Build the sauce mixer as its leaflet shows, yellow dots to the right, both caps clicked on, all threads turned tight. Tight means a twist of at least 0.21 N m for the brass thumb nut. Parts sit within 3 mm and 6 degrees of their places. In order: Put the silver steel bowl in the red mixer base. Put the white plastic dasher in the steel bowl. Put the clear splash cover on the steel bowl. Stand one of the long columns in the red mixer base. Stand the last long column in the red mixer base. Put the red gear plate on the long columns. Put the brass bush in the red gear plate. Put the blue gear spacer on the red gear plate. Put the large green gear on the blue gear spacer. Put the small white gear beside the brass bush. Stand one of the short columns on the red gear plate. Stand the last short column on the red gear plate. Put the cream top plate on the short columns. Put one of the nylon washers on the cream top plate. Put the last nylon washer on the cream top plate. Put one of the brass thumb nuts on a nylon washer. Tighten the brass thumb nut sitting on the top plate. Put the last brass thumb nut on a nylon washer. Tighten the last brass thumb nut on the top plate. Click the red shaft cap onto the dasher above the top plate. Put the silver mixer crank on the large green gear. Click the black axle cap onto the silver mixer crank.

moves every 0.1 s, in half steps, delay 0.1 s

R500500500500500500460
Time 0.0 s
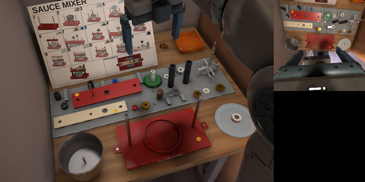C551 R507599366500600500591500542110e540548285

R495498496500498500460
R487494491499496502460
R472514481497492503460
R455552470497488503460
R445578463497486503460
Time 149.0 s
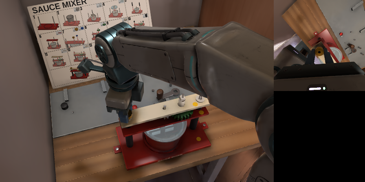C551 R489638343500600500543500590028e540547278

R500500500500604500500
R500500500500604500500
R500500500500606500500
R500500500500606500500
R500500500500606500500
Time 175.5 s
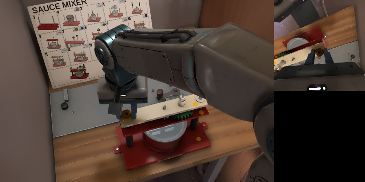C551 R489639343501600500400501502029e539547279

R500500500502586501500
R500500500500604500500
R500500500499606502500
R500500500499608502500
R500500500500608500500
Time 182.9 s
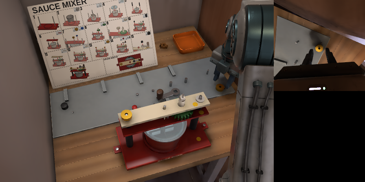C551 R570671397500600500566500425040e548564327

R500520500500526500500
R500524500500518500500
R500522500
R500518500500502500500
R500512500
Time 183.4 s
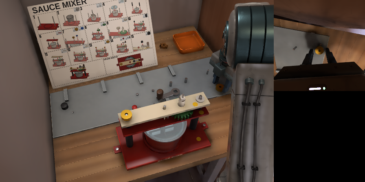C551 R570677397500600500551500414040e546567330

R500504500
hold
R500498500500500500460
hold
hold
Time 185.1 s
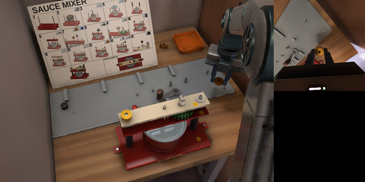C551 R561656385500600500596500471029e547554308

R470450461500428500500
R471452460498428499500
R473454461498428499500
R473454461500428500500
R473454461500428500500
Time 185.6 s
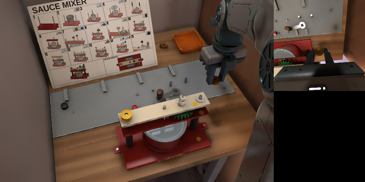C551 R554643375500600500592500538029e546549293

R473456461500428500500
R471460463500428500500
R471462463500428500500
R471464463498428499500
R471468463498428499500
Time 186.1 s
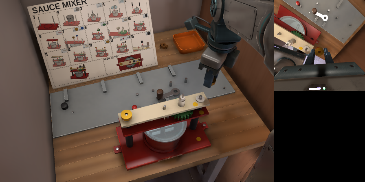C551 R546632365500600501547499588029e545547279

R473476464497432500500
R481494470499446502500
R487508481500464500500
R492510491500482500500
hold
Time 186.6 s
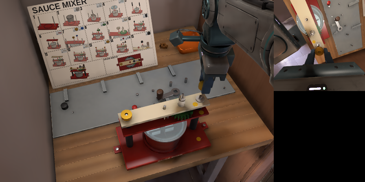C551 R540629357500600500500500600029e545547272

hold
R502498501500500500500
hold
R500502500
R501518498
R501532498
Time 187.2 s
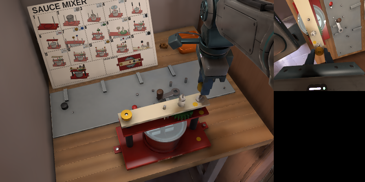C551 R540630357500600500499500600029e545547273

R500530500
R500522500
R500518500
R500514500
hold
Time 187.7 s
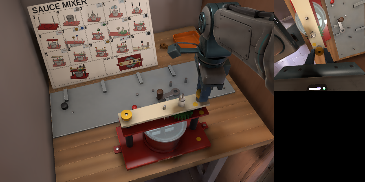C551 R540637357500600500499500600029e545547275

hold
R500500500500544500500
R500500500500586500500
R500500500500602500500
R502500501500604500500
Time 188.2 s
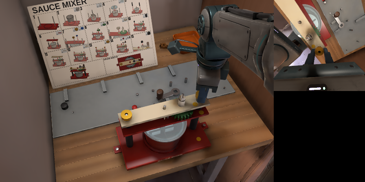C551 R540637357500600500539500592029e545547275

R502502501500604500500
R502502501500604500500
R502502501500604500500
R502502501500606500500
R502502501500606500500
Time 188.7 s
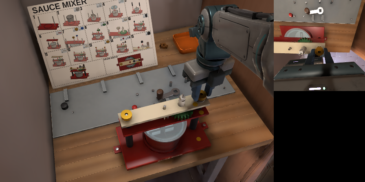C551 R540638357500600500598500519029e544547275

R502502501500604500500
R502502501500604500500
R503502503500604500500
R503502503500604500500
R504502501500604500500
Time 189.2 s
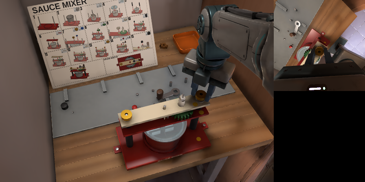C551 R540638357500600499571500429029e544547275

R504502501500604500500
R504502501500604500500
R504502501501604498500
R504502501501606498500
R503502500500606500500
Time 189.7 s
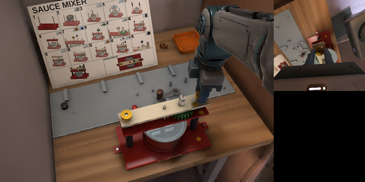C551 R540638357499600500481500402029e544547275

R503502500500604500500
R504502498498604499500
R504502498498598499500
R504502498498560499500
R504502498500522500500
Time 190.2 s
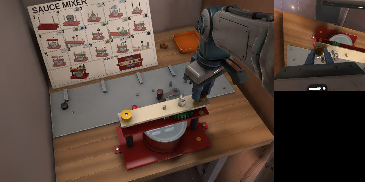C551 R540638357499600500413500451029e544547275

hold
hold
R500500500500500500500
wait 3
R501500498500500500510
R501500498500500500509
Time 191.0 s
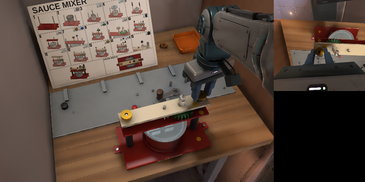C551 R540638357499600501408500460029e544547275

hold
hold
R500500503500496500500
R502500501498462499500
R501502498498420499500
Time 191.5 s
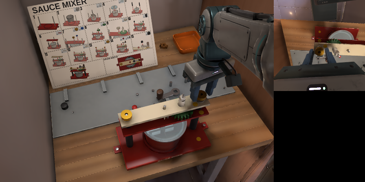C551 R540638357499600501410500456038e544547275

R501502498500400500500
R501500498500396500500
R500500500500394500500
R500500500500394500500
R500500500500394500500
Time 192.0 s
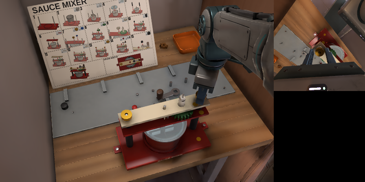C551 R540638357500600500482500402038e544547275

R500500500500394500500
R500500500500394500500
R500500500500394500500
R500500500500396500500
R500500500500396500500
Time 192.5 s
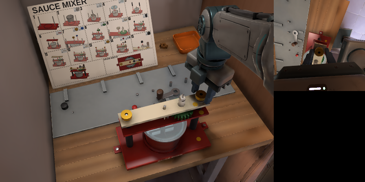C551 R540638357500600500566500425038e544547275

R500500500500394500500
R500500500500394500500
R500500500500394500500
R500500500500394500500
R500498500500394500500
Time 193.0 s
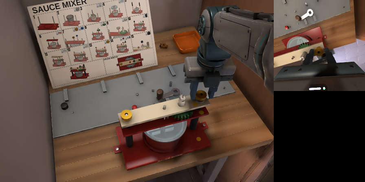C551 R540638357500600500597500523038e545547275

R500498500500396500500
R500500500501396498500
R500500500501394498500
R500500500500394500500
R502500501500394500500
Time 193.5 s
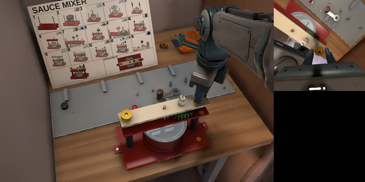C551 R540638357500600500534500594038e545547275

R500500500500394500500
R500500500500394500500
R500500500500396500500
R500500500500396500500
R500500500500394500500
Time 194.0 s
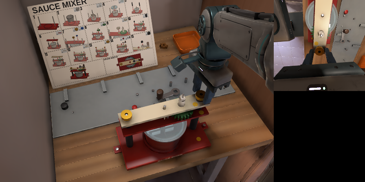C551 R540638357500600500440500580038e545547275

R500500500500396500500
R500500500500430500500
R500500500500472500500
hold
R500500500500500500462
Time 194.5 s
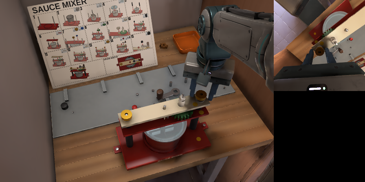C551 R540638357500600500405500531038e546547275

hold
hold
hold
R501500498500504500500
R501500498500536500500
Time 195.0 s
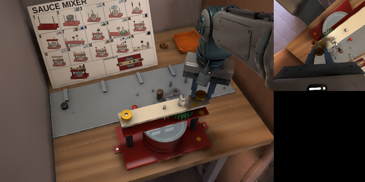C551 R540638357500600500405500531029e545547275

R501500498500578500500
R501500498500600500500
R501500498500606500500
R501500498500608500500
R501500498500606500500
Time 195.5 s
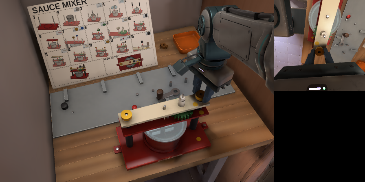C551 R540638357500600500463500593029e545547275

R501500498500606500500
R500500500500606500500
R500500500500606500500
R502500501500606500500
R502500501500606500500
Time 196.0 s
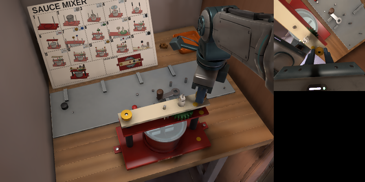C551 R540638357500600500558500582029e545547275

R502500501500606500500
R502500501500606500500
R502500501500606500500
R502500501500606500500
R502500501500606500500
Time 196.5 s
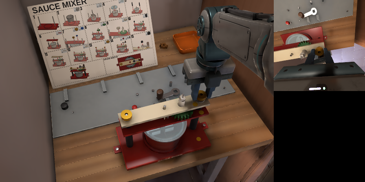C551 R540638357500600500600500497029e545547275

R502500501500606500500
R502500501500606500500
R503500500500606500500
R503500500500606500500
R504500501500606500500
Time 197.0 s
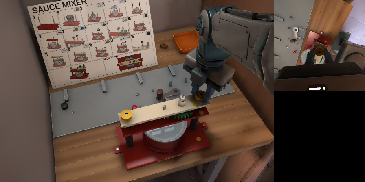C551 R540638357500600500552500414029e545547275

R504500501500606500500
R503500500500606500500
R503500500500606500500
R503500500500606500500
R503500500500606500500
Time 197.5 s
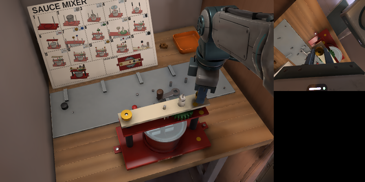C551 R540638357500600500457500410029e545547275

R503500500500606500500
R503500500500602500500
R503500500500570500500
R503500500500528500500
R503500500500506500500
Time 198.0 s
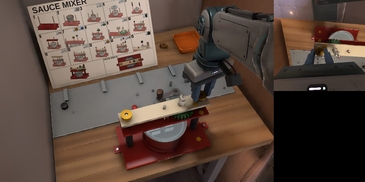C551 R540638357500600500408500460029e544547275

hold
R503500500500500500510
R503500500500498500509
hold
R501500498500500500500
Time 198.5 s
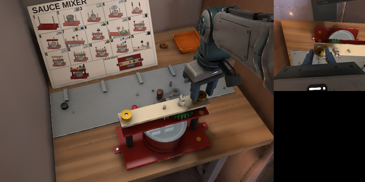C551 R540638357500600500408500460038e545547275

R500500500500498500500
R500500500500464500500
R500500500500422500500
R500500500500400500500
R500500500500394500500
R500500500500394500500
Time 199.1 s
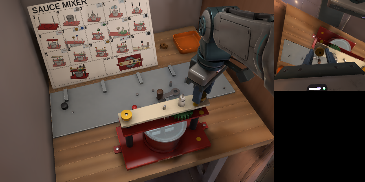C551 R540638357500600500437500423038e545547275

R500500500500394500500
R500500500500394500500
R500500500500394500500
R500500500500396500500
R500500500500396500500
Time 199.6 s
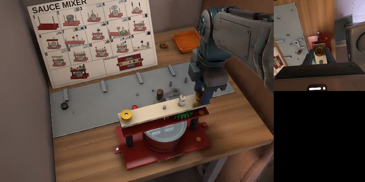C551 R540638357500600500540500408038e545547275

R500500500500394500500
R500500500500394500500
R500500500500394500500
R500500500500394500500
R500500500500394500500
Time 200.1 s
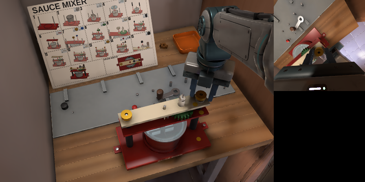C551 R540638357500600500599500483038e545547275

R500500500500396500500
R500500500500396500500
R500500500500394500500
R500500500500394500500
R500500500501394498500
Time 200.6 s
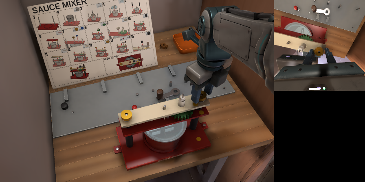C551 R540638357500600500575500566038e545547275

R500500500501394498500
R500498500500394500500
R500498500500394500500
R500500500500396500500
R500500500500396500500
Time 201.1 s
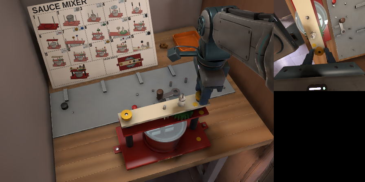C551 R540638357500600500476500597038e546547275

R500500500500394500500
R500500500500394500500
R500500500500398500500
R502500501500430500500
R500500500500472500500
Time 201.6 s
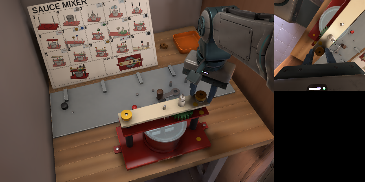C551 R540638357500600500407500538038e546547275

R500500500500494500500
R500500500500500500462
hold
hold
hold
hold
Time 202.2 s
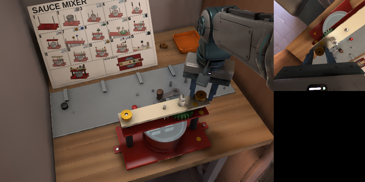C551 R540638357500600500405500532038e546547275

hold
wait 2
R501500498500502500500
R501500498500536500500
R501500498500578500500
R501500498500600500500
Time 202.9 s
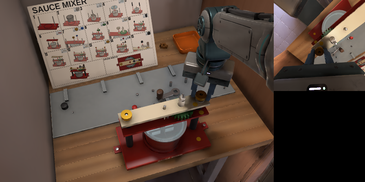C551 R540638357500600500413500549029e546547275

R501500498500606500500
R501500498500606500500
R501500498500606500500
R501500498500606500500
R501500498500606500500
